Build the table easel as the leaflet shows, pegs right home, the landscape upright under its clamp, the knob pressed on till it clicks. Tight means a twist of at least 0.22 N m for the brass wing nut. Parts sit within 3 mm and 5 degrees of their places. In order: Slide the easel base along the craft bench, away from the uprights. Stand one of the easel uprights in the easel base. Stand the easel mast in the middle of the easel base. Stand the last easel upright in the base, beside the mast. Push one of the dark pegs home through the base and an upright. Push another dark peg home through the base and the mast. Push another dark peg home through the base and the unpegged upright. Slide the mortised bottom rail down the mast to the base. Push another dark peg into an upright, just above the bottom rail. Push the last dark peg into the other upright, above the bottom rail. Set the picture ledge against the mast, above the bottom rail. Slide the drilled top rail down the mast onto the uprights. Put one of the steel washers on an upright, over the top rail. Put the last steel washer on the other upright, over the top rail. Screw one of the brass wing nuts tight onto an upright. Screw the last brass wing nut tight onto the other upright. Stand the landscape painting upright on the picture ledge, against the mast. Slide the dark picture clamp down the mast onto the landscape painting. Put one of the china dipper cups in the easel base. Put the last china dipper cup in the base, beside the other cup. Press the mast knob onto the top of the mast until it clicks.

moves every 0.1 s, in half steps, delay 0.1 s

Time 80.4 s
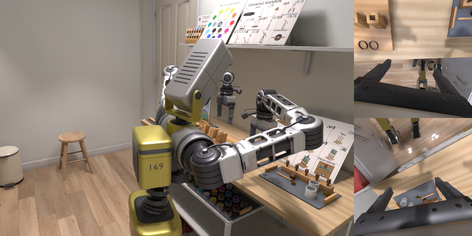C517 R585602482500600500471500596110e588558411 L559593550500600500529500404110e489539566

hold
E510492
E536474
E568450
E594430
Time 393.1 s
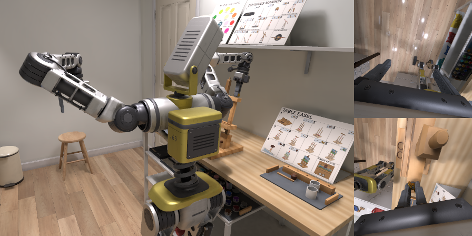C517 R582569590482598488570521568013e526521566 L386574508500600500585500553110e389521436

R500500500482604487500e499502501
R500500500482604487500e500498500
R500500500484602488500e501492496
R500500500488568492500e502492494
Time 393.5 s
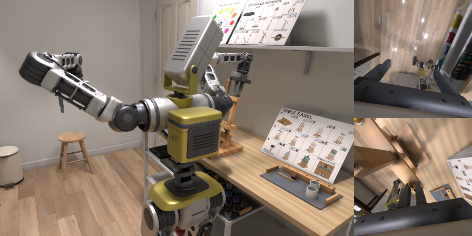C517 R582569590482598488598517496013e526520566 L386574508500600500585500553110e389521436

R500500500497526497500
R500500500500506500500
hold
R501500501500500500531
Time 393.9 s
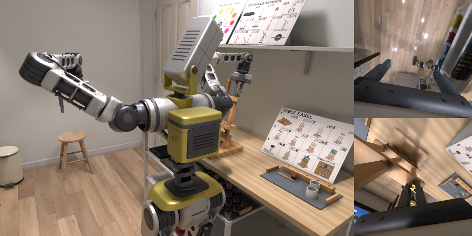C517 R582569590482598488597516484013e526520566 L386574508500600500585500553110e389521436

hold
hold
hold
R499500499501498501500
R500500500507466504500
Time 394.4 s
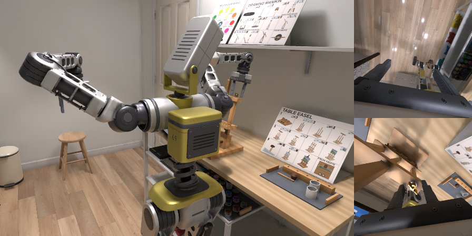C517 R582569590482598488597516484044e527520566 L386574508500600500585500553110e389521436

R500500500515424508500e509472478
R500500500518404510500
R500498500518400513500e517462472
R499498501518400513500
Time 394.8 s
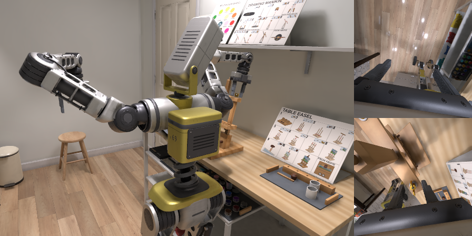C517 R582570590482598489589521540044e529513561 L386574508500600500585500553110e389521436

R500500500519400512500e522464469
R500502500519400512500
R500500500519398512500
R500498500519398512500e516484482
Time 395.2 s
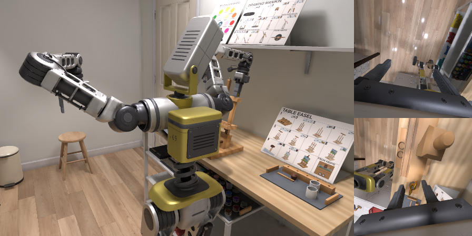C517 R582570590482598489534517593044e534506555 L386574508500600500585500553110e389522436

R500498500518400513500e508492494
R500500500518400513500e503498500
R500502500519400512500e497504503
R500500500519400512500e497502500
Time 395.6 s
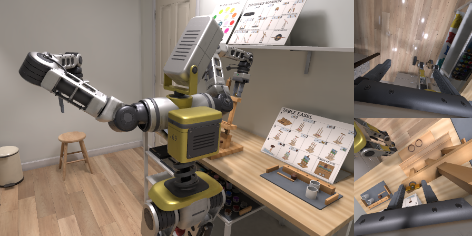C517 R582570590481598488458503591044e535506554 L386574508500600500585500553110e389522436

R499498499519400512500e501498499
R500500500519398512500e501498499
R500500500518402510460e497504503
R500500500512434508460
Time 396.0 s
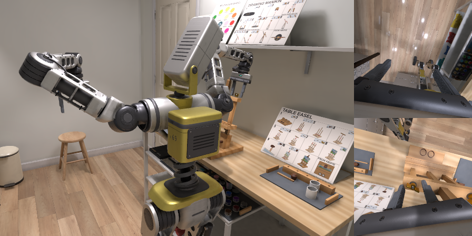C517 R582569590482598488408487536041e534506554 L386574508500600500585500553110e389522436

R500500500504474504474
hold
R500500500499502499500
R500500500493534496500
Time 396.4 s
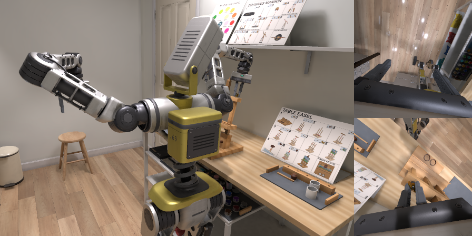C517 R582569590482598488403484516013e535506554 L386574508500600500585500553110e389522436

R500500500487576491500
R500500500481596488500e475532531
R500500500481600488500
R500500500481600488500e482534529
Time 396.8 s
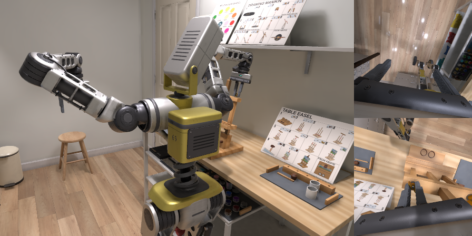C517 R582569590482598488426494567013e530512560 L386574508500600500585500553110e389521436

R500500500481600488500
R500500500481602488500e487534526
R500500500481602488500
R500500500484600488500e495518512
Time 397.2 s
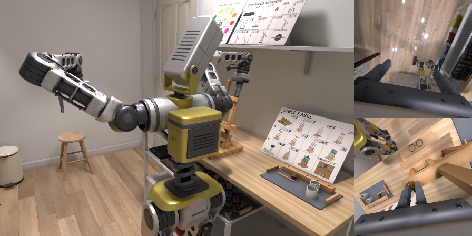C517 R582569590482598488494511599013e527520566 L386574508500600500585500553110e389521436

R500500500484600488500e500502500
R500500500484602488500e499500499
R500500500481602488500e499498499
R500500500481602488500e499496499
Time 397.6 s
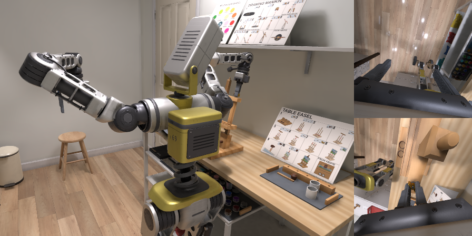C517 R582569590482598488565521573013e526521566 L386574508500600500585500553110e389522436

R500500500484600488500e499500501
R500500500482600487500e499502499
R500500500484598488500e501500499
R500500500488568492500e501498499
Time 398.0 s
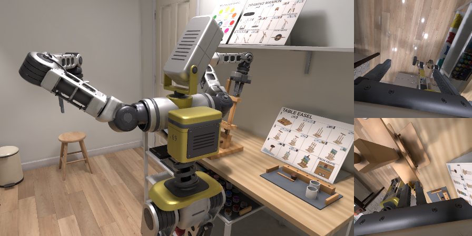C517 R582570590482598488598518505013e526521566 L386574508500600500585500553110e389522436

hold
hold
R500500500500500500500
R500500500500500500531
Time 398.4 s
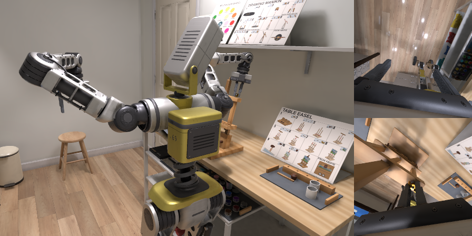C517 R582570590482598488597516484013e526521566 L386574508500600500585500553110e389522436

hold
hold
hold
R500500500500498500500
R500500500507466504500
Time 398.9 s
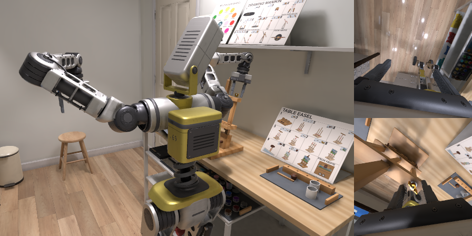C517 R582570590482598488598516484044e526521566 L386574508500600500585500553110e389522436

R500500500513426509500e509472481
R500500500516404512500
R500500500519400512500e517464472
R500500500519400512500
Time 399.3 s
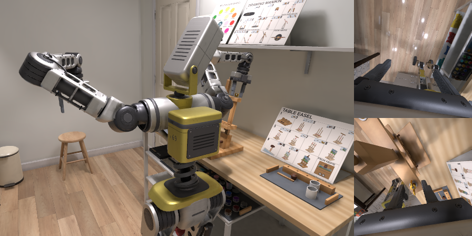C517 R582570590482598488589521540044e529514561 L386574508500600500585500553110e389522436

R500498500519400512500e521464470
R500500500518398513500
R500500500518398513500e527468470
R500500500519400512500e517480481
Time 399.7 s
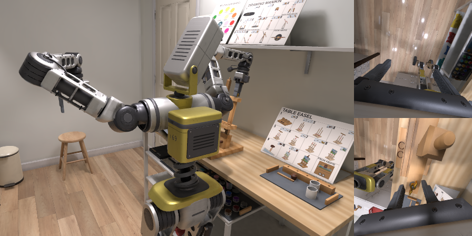C517 R582570590482598488533518593044e534507555 L386574508500600500585500553110e389522436

R500500500519400512500e505494494
R499500501519400512500e501498499
R499500501518400513500e501500501
R501500499518400513500e501500501
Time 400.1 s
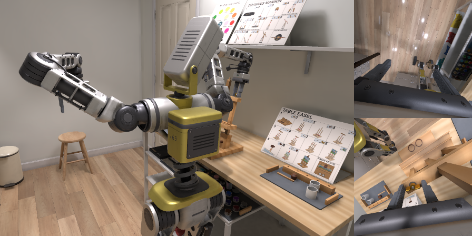C517 R582570590482598488458503591044e534506554 L386574508500600500585500553110e389521436

R501500499519398512500e500500500
R500500500519398512500e499500499
R499500501519402512460e503498497
R500500500512434508460
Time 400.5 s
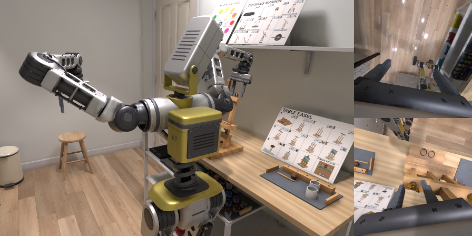C517 R582570590482598488408487536044e535505554 L386574508500600500585500553110e389522436

R501500499503474503468
hold
R500500500500504500500
R500500500493536496500
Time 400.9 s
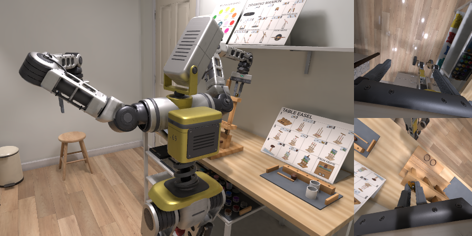C517 R582570590482598488403484516013e535505553 L386574508500600500585500553110e389521436

R500500500487574491500
R500500500482596490500
R500500500481600488500e479532530
R500500500481600488500
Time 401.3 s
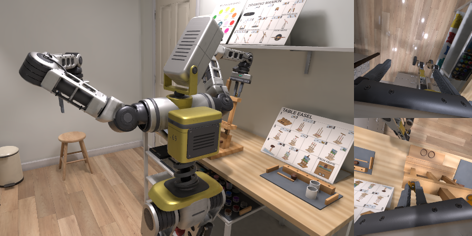C517 R582570590482598488426494567013e530512560 L386574508500600500585500553110e389521436

R499500499481600488500e485534526
R500500500481602488500
R500500500481602488500e489534525
R500500500481600488500e494518513
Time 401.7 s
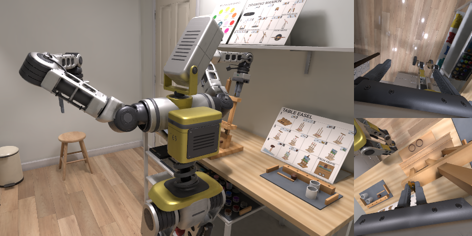C517 R582570590482598488494511599013e527520566 L386574508500600500585500553110e389522436

R500500500482600487500e496510507
R500500500482602487500e499504501
R499500501482602490500e501496496
R499500501484600488500e499500501
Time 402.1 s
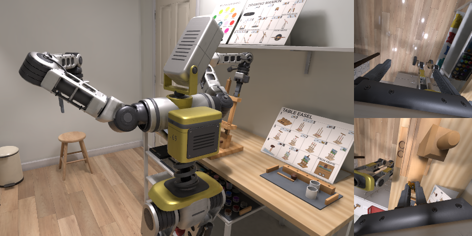C517 R582570590482598488565521573013e527521566 L386574508500600500585500553110e389522436

R500500500482600487500e497500500
R500500500482602487500e499502501
R500500500484598488500e499504501
R501500501488566492500
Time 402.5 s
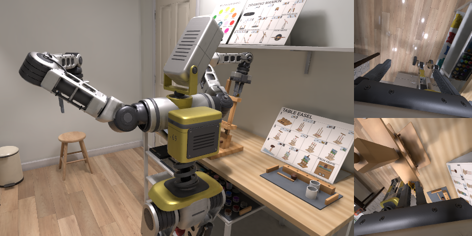C517 R582570590482598488598518505013e526521567 L386574508500600500585500553110e389522436

R501500501496528496500
hold
hold
R500500500500498500531
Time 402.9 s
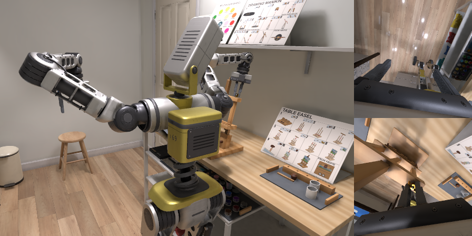C517 R582570590482598488597516484013e526522567 L386574508500600500585500553110e389522436

hold
hold
hold
R500500500501498501500
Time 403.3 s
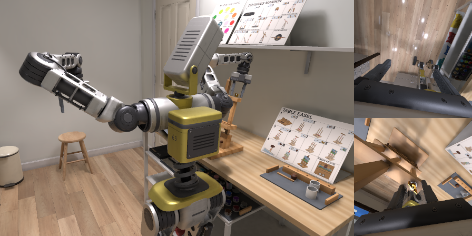C517 R582570590482598488597516484044e526522567 L386574508500600500585500553110e389522436

R500500500507466504500e504482490
R500500500515426508500
R500500500519404512500e511464475
R500500500518400513500
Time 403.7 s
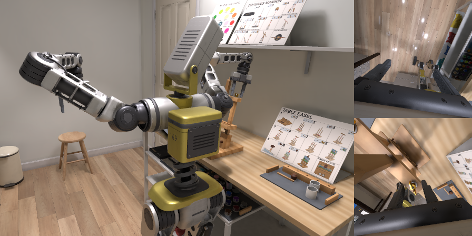C517 R582570590482598489596520522044e527517564 L386574508500600500585500553110e389521436

R500500500518400513500e518464471
R500500500519400512500
R500498500519400512500e521464468
R500498500519400512500
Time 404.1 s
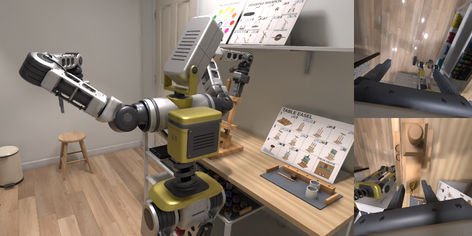C517 R582570590481598489551519584044e531509558 L386574508500600500585500553110e389522436

R500500500519398512500
R500500500519398512500e515484484
R500500500519400512500e505494494
R500500500519400512500e500500500
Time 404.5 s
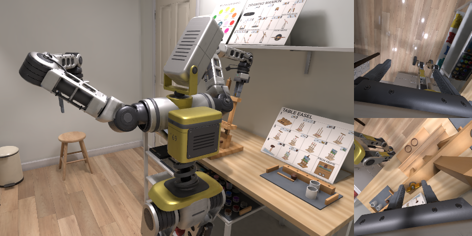C517 R582570590481598489476507597044e535505554 L386574508500600500585500553110e389521436

R500500500518400510500e497504503
R500500500518400510500e499502501
R500500500518398513500e504498498
R500500500518402513460e503498500
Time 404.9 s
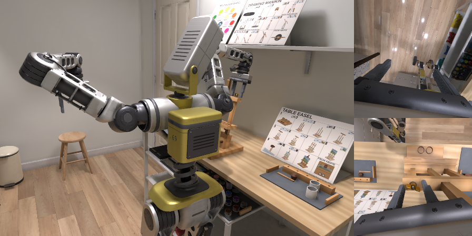C517 R582570590482598488416491553044e535506554 L386574508500600500585500553110e389522436

R500500500512434508460
R500500500506474502462
hold
R500500500499502499500
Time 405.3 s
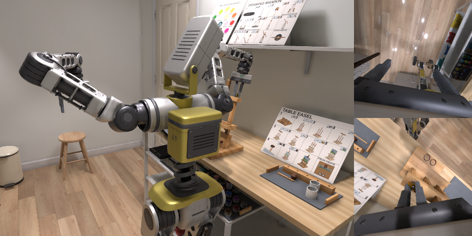C517 R582570590482598488403484516013e535505553 L386574508500600500585500553110e389521436

R500500500493534496500
R500500500487576491500
R500500500481596488500e476532530
R500500500481600488500
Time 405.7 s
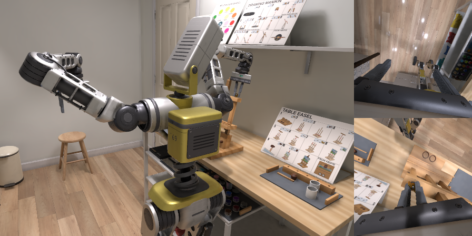C517 R582570590482598488415490551013e531510558 L386574508500600500585500553110e389522436

R500500500481602488500e482534529
R500500500481602488500
R500500500481600488500e487534526
R500500500481600488500
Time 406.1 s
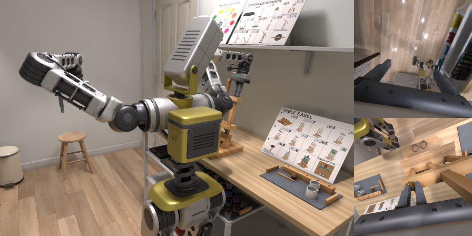C517 R582570590482598488475507596013e527518564 L386574508500600500585500553110e389521436

R500500500482600490500e494518513
R500500500484600488500e498508506
R500500500482602487500e499502501
R500500500481602488500e500502500
